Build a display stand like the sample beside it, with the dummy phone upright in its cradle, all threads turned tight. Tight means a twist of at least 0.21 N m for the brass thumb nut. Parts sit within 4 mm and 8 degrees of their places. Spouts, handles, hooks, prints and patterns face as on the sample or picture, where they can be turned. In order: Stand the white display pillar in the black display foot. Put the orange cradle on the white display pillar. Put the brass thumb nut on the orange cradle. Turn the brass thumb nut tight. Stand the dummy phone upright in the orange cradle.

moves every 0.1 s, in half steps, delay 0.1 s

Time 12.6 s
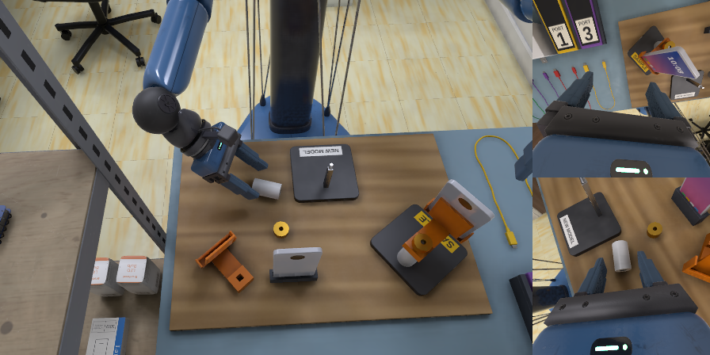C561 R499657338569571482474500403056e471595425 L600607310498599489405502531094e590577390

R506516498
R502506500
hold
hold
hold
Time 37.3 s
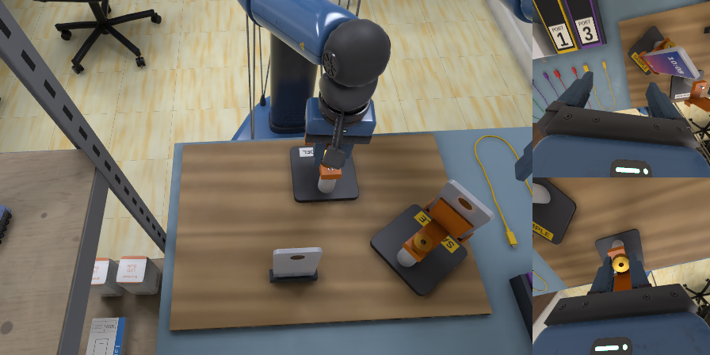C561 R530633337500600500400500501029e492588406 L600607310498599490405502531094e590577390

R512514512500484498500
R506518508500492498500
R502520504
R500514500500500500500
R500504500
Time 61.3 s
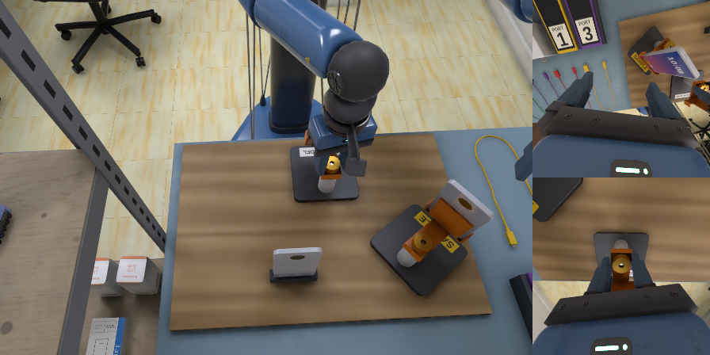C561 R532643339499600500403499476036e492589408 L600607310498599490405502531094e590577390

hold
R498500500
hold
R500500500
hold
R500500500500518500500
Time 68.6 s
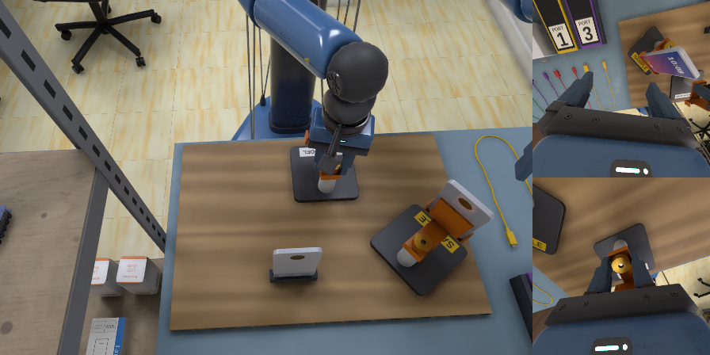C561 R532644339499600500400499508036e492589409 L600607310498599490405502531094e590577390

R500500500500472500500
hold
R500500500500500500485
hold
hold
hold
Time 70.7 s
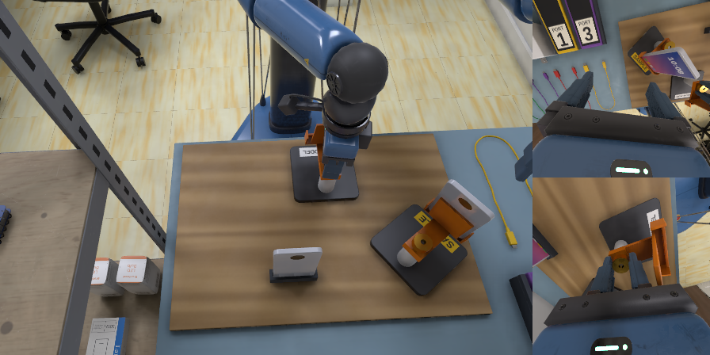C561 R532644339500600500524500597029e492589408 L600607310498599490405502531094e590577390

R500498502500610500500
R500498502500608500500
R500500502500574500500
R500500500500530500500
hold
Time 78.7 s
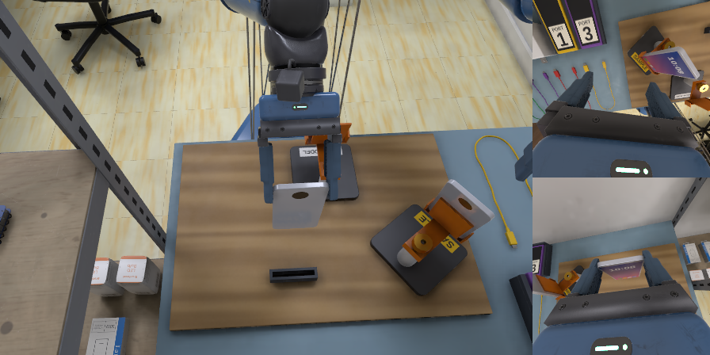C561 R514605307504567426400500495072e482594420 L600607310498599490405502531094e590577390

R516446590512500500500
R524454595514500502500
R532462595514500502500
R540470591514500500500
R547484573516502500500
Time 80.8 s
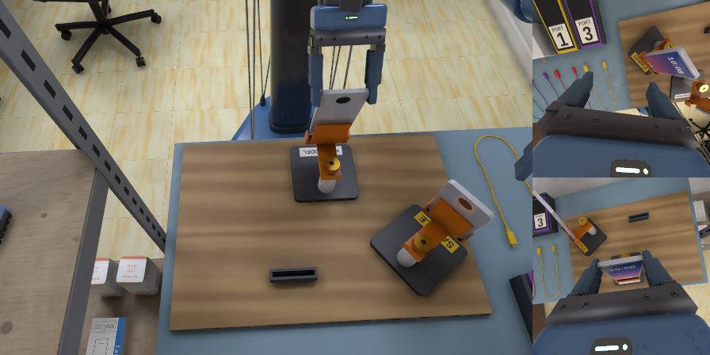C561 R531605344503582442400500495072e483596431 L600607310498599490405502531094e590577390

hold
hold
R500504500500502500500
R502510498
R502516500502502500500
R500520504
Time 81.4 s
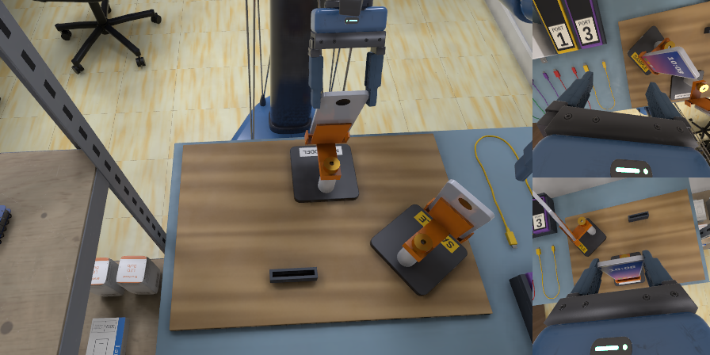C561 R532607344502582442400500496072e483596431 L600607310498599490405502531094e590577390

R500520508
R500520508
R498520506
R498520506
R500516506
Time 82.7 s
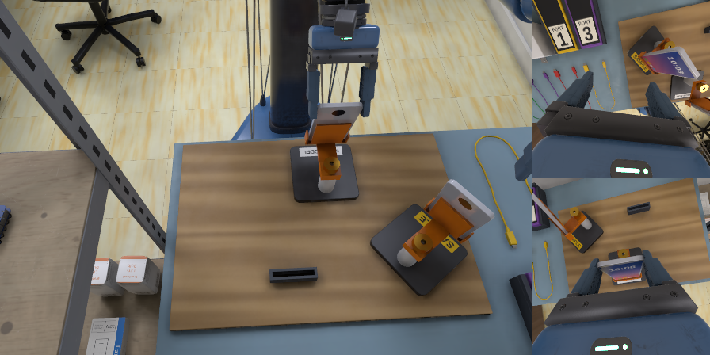C561 R531616346502582443400500497072e479596435 L600607310498599489405502531094e590577390

hold
hold
hold
R500494504500500500509
R500486510
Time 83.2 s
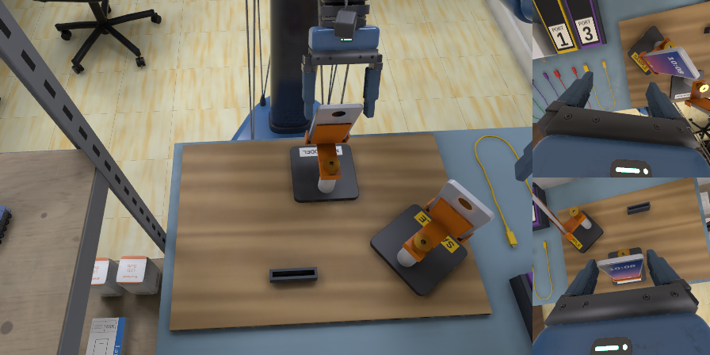C561 R531616346502582443400500497086e479596435 L600607310498599490405502531094e590577390

R500472520
R499454532
R497444540
R497440542
R499450536
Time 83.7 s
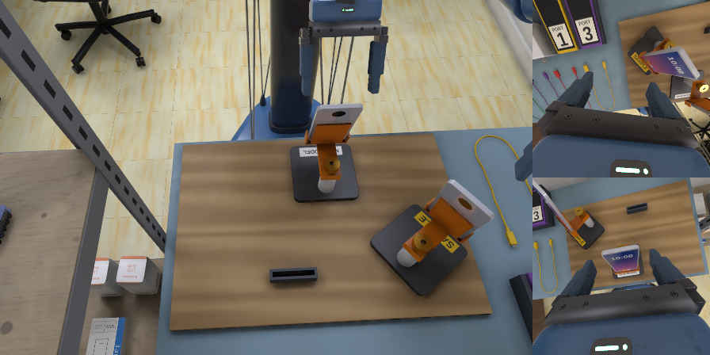C561 R531607353502582443400500497094e479596435 L600607310498599490405502531094e590577390

R500466524
R500482512
hold
R500498500
hold
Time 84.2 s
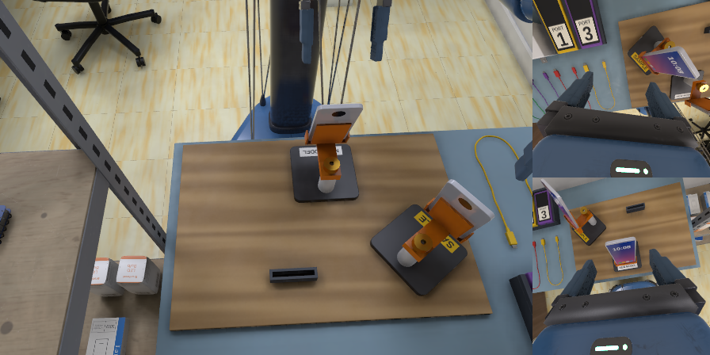C561 R531599359502582443400500497094e480596435 L600607310498599489405502531094e590577390

hold
hold
hold
hold
hold
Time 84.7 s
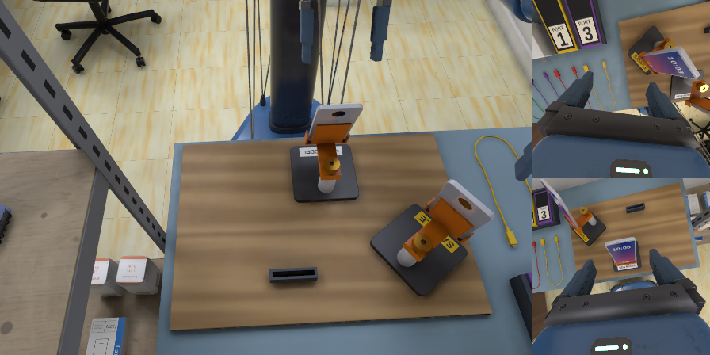C561 R531598359502582443400500497094e480596435 L600607311498599489405502531094e590577390

hold
hold
hold
hold
hold
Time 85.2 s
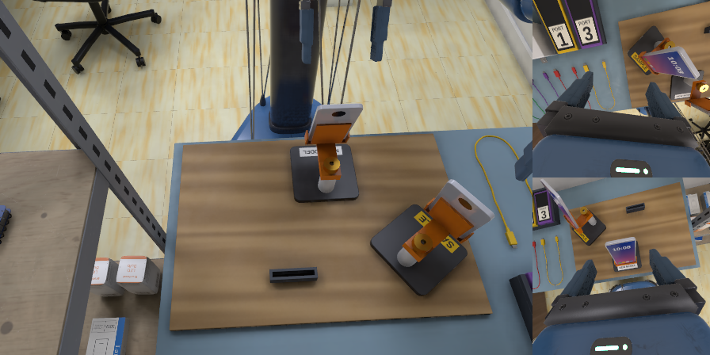C561 R531598359502582443400500497094e480596435 L600607310498599489405502531094e590577390

done
